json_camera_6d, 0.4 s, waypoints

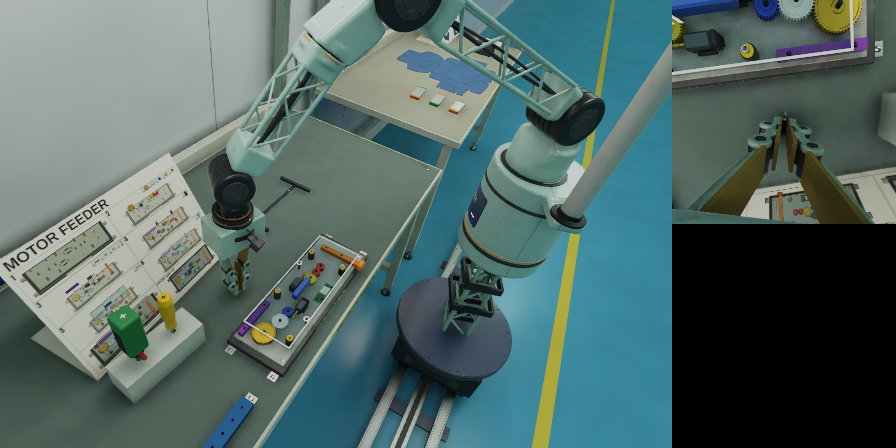R -258 156 1080, -13 72 68, -69 42 -58, 8. Base. Camera 1705, 13 -72 -68
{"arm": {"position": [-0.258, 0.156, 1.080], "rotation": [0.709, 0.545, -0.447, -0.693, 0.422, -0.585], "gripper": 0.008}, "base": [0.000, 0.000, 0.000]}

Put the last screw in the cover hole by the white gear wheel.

{"arm": {"position": [-0.250, 0.140, 1.058], "rotation": [0.708, 0.551, -0.441, -0.693, 0.424, -0.583], "gripper": 0.005}, "base": [0.000, 0.000, 0.000]}
